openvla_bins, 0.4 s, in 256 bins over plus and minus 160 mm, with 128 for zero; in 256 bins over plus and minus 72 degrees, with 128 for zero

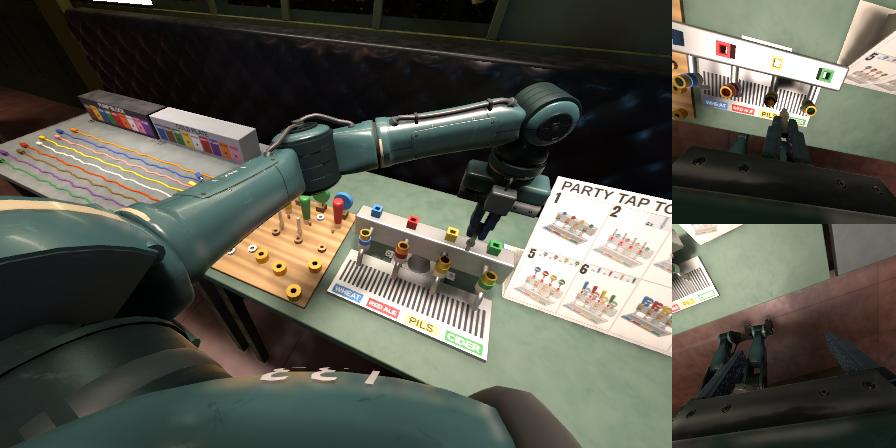R 460 166 116, 0 71 71, 85 37 -37, 110. L 254 12 483, -1 71 71, 90 31 -31, 9. Base. Head 32 45. Camera 585, 0 -71 -71

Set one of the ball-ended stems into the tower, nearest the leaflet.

128 128 128 128 128 128 255 165 149 128 128 128 128 0 128 128 128 128 128
